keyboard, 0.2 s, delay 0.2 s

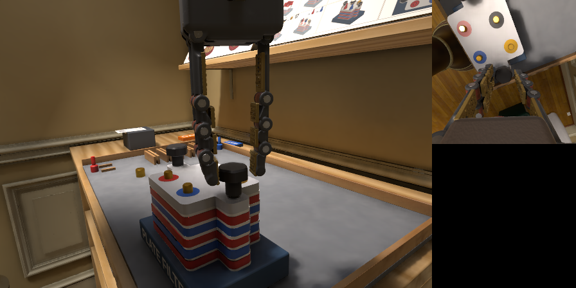R 15 79 271, 0 100 -1, 98 0 18, 40. Camera 252, -1 23 97, 100 4 0

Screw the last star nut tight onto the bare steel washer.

> q25
